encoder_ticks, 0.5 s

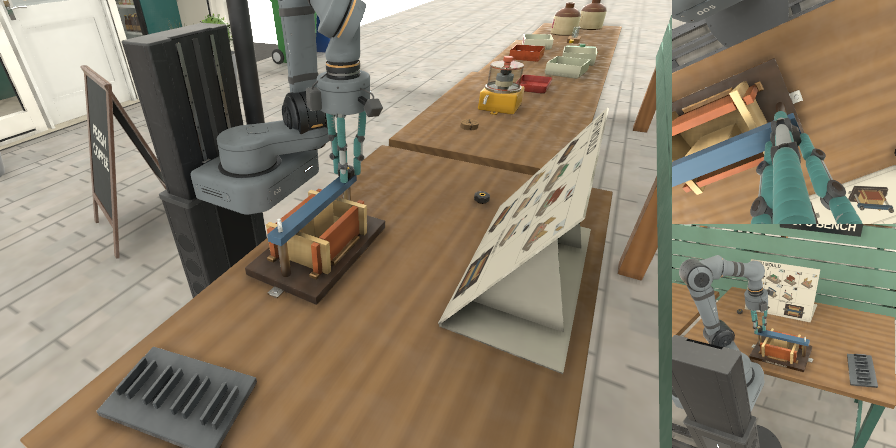R joints -48 82 -13 125 -23 80 104, 330 8 136, 0 0 -100, -35 94 0, 33. Torso joints 674. Base. Camera 745 -683 546, -45 69 -56, 85 52 -4
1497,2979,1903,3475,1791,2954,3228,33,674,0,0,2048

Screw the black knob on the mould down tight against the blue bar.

1496,2979,1903,3475,1791,2954,3243,50,674,0,0,2048
